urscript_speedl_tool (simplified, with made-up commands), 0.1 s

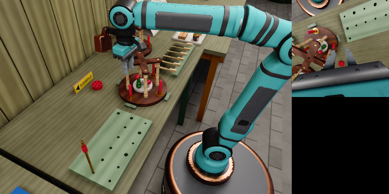R -72 493 692, 0 100 1, -51 1 -86, 30. Camera 742, 0 68 73, 100 0 0

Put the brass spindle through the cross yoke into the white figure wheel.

speedl(in_tool([0.044, 0.235, -0.011, 0.02, 0.04, -0.06]), a=5)
rq_move(186)
